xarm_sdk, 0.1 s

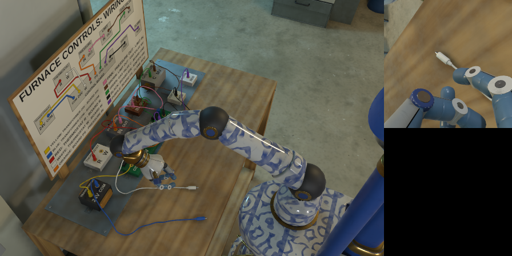R 480 60 913, -61 -24 -75, 71 24 -66, 24, tips 0 29 103, 14 7 146, -13 7 147. Base. Camera 138 685 2071, 26 -58 -77, -91 -41 1
arm.set_servo_cartesian([480.1, 59.8, 913.4, -138.9, 1.1, 109.9])
arm.set_gripper_position(143)
arm.move_thumb(0.0, 28.7, 102.8)
arm.move_index(14.0, 7.1, 146.2)
arm.move_middle(-13.5, 7.5, 147.0)
base.move(0.0, 0.0, 0.0)

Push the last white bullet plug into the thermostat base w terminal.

arm.set_servo_cartesian([467.6, 63.6, 893.2, -135.8, 0.5, 110.2])
arm.set_gripper_position(142)
arm.move_thumb(0.0, 28.8, 102.7)
arm.move_index(14.3, 7.4, 145.9)
arm.move_middle(-13.4, 7.4, 147.0)
